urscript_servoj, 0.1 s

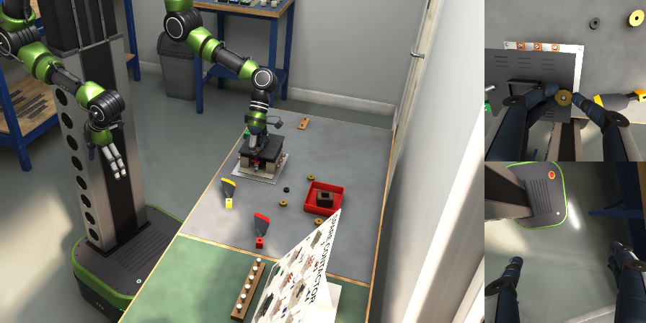R joints -7 -31 106 6 -112 11, 175 -201 888, 4 -1 -100, 100 -5 4, 126, tips 0 -75 146, 12 74 147, -12 74 147. L joints 5 2 74 38 -72 90, 470 198 860, -1 6 -100, 27 -96 -6, 17, tips 0 17 144, 12 -18 146, -12 -16 146. Torso joints 840. Base. Camera 1189 -873 1732, -48 66 -58, 80 60 2
servoj([-0.1221, -0.5477, 1.8476, 0.1033, -1.9465, 0.1840]) # right
rq_move(0) # right
set_thumb([0.000, -0.075, 0.146]) # right
set_index([0.012, 0.074, 0.147]) # right
set_middle([-0.012, 0.074, 0.147]) # right
servoj([0.0834, 0.0364, 1.2856, 0.6590, -1.2551, 1.5642]) # left
rq_move(221) # left
set_thumb([0.000, 0.017, 0.144]) # left
set_index([0.012, -0.018, 0.146]) # left
set_middle([-0.012, -0.016, 0.146]) # left
set_torso([0.840])
set_base([0.000, 0.000, 0.0000])

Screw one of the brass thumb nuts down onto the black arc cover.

servoj([0.0738, 0.1492, 1.1473, 0.5652, -1.6149, 1.0309]) # left
rq_move(251) # left
set_thumb([0.000, 0.003, 0.139]) # left
set_index([0.012, -0.006, 0.141]) # left
set_middle([-0.012, -0.006, 0.142]) # left
set_base([0.000, 0.000, 0.0001])
